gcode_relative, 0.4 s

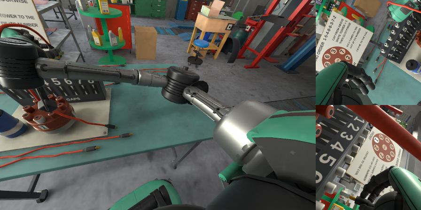R 626 73 1035, 85 -47 -26, 48 87 1, 8, tips 16 35 124, 24 58 125, 5 59 125, -10 43 56, -22 42 51. L 459 387 1181, 13 26 -96, -85 53 3, 24, tips 15 -27 124, 24 -66 125, 6 -66 125, -10 -40 66, -22 -39 59. Base. Head -29 38. Camera 168 -41 1211, 54 -38 -75, -47 -87 11

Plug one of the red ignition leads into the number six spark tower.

T1 G91 G1 X2.6 Y-2.2 Z-3.4 A0.6 B1.2 C-0.4 S0.0
T1 M100 (thumb) -0.2 1.9 -1.9
T1 M100 (middle) -0.1 -1.0 0.0
T2 G91 G1 X0.0 Y0.0 Z0.0 A0.0 B0.0 C0.0 S24.2
